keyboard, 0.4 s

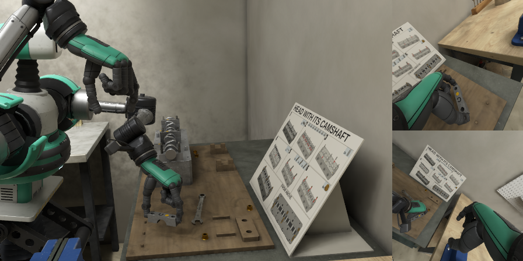R -160 126 681, 0 100 0, 100 0 7, 30, tips 15 16 125, 15 78 126, 6 44 74, -10 40 66, -22 39 59. L -99 421 804, -6 99 -16, -92 0 39, 48, tips 15 -3 125, 15 -88 125, 6 -43 67, -10 -40 59, -21 -40 53. Base. Camera 1341, -1 26 97, 100 5 0

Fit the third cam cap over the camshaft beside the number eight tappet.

L> r26 w62 e30 x15 middle 0 -1 -2 ring -1 -2 -2 little 0 -1 -1
